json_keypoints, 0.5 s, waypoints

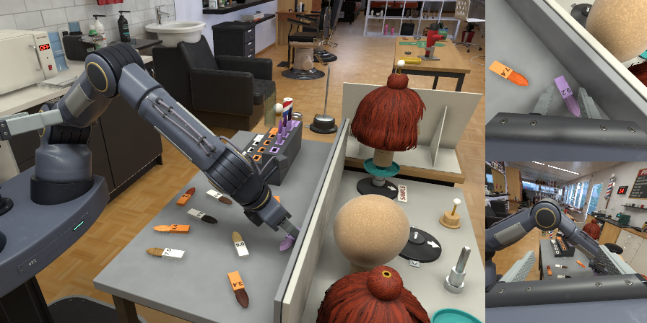R 342 -89 358, 30 95 -7, 93 -27 24, 110. L 691 176 44, 43 44 -79, 72 -69 0, 42. Base. Camera 836 -460 559, -32 82 -48, 93 36 -2
{"right": {"points": [306.5, -203.0, 366.2, 281.4, -71.1, 342.1, 402.5, -106.3, 373.5]}, "left": {"points": [639.6, 123.1, 138.1, 713.3, 154.7, 43.7, 669.0, 197.5, 43.5]}, "base": [0.0, 0.0, 0.000]}

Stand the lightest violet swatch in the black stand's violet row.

{"right": {"points": [307.0, -203.0, 366.1, 281.9, -71.1, 341.9, 403.0, -106.3, 373.4]}, "left": {"points": [646.0, 128.5, 112.0, 718.7, 161.0, 17.2, 674.0, 203.3, 17.3]}, "base": [0.0, 0.2, 0.000]}
